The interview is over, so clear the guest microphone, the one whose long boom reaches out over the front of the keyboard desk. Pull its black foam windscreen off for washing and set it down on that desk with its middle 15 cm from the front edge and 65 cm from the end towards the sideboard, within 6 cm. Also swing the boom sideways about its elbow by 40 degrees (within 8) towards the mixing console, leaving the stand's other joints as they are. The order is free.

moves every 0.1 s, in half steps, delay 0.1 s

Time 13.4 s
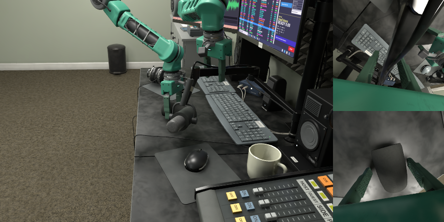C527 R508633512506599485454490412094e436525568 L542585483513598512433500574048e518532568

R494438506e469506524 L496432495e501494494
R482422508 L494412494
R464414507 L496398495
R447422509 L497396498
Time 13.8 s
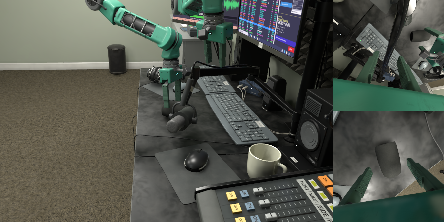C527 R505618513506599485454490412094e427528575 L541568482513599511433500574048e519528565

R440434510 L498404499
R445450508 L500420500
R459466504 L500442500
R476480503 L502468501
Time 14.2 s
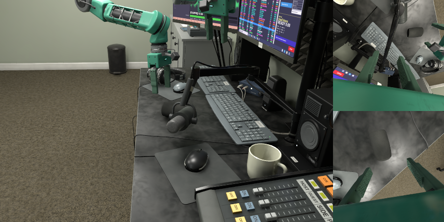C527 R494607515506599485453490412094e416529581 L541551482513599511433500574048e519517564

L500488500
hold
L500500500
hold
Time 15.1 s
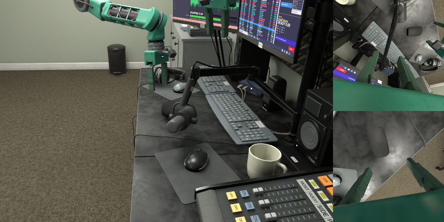C527 R493606515506599486454490412094e415529582 L541549482513598512433500574048e519515564

done
